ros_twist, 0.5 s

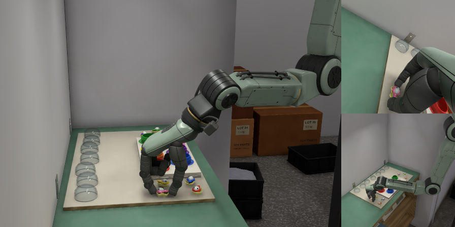R 592 60 31, 0 0 -100, 87 -50 0, 14, tips 19 32 149, 21 78 150, 8 53 87, -13 48 78. Base. Camera 906 919 464, -35 -90 -27, -93 36 1

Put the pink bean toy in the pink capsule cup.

twist: {linear: {x: -0.001, y: -0.004, z: 0.020}, angular: {x: 0.00, y: 0.00, z: 0.00}}
gripper: {position: 0.011}
thumb: {thumb_x: 0.000, thumb_y: 0.000, thumb_z: 0.000}
index: {index_x: 0.000, index_y: 0.000, index_z: 0.000}
middle: {middle_x: 0.000, middle_y: -0.002, middle_z: -0.002}
ring: {ring_x: 0.000, ring_y: 0.000, ring_z: -0.002}
cmd_vel: {linear: {x: 0.000, y: 0.000}, angular: {z: 0.000}}
